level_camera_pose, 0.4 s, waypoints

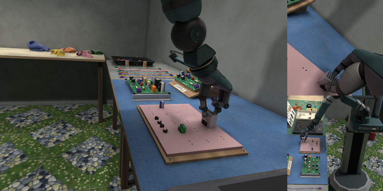R 208 187 432, 1 100 3, 98 -2 21, 7, tips 15 31 124, 15 63 125, 7 43 73. Base. Camera 1044, 3 33 94, 100 -8 0
R552547358501600503598498521007t500500500i500500500m500500500 B500500500

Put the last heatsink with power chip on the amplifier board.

R552542358501600503598498521000t501512497i502488497m500500496
